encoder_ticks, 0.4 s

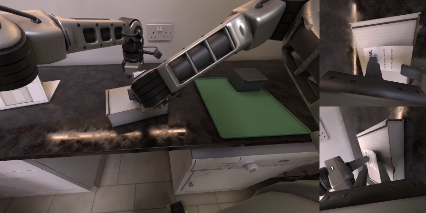R joints 111 22 -115 125 -134 78 22, 461 -46 113, 76 4 -64, -64 -3 -77, 30. L joints 103 -9 -115 44 -61 81 120, 539 -43 85, 1 0 -100, -95 31 -1, 0. Torso joints 416. Base. Head -15 46. Camera 116 -21 391, 67 -18 -72, -26 -96 0
3311,2300,740,3473,523,2932,2296,30,3223,1945,734,2554,1351,2969,3418,0,416,0,0,2048,1874,2570

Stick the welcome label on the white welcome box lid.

3408,2392,801,3576,707,2938,2156,39,3219,1945,734,2551,1352,2970,3415,0,416,0,0,2048,1875,2569
